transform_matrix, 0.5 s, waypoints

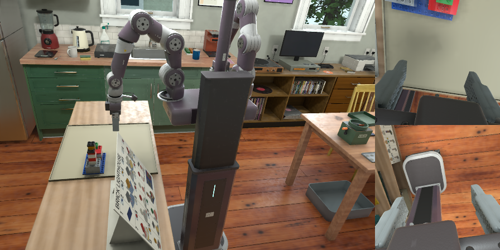R 303 -173 303, 0 0 -100, 0 -100 0, 94. L 40 457 201, 0 2 -100, 100 -9 0, 86. Base. Camera -1125 496 866, 82 -28 -50, -28 -96 8
right matrix: 1.000 0.000 -0.001 0.303 0.000 -1.000 -0.001 -0.173 -0.001 0.001 -1.000 0.303; gripper: 0.094
left matrix: 0.090 0.996 -0.001 0.040 0.996 -0.090 0.016 0.457 0.016 -0.002 -1.000 0.201; gripper: 0.086
base: 0.000 0.000 0.000

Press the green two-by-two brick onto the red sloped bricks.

right matrix: 1.000 0.000 -0.002 0.303 0.000 -1.000 0.001 -0.172 -0.002 -0.001 -1.000 0.303
left matrix: 0.091 0.996 0.006 0.039 0.996 -0.091 0.007 0.456 0.007 0.005 -1.000 0.200; gripper: 0.094
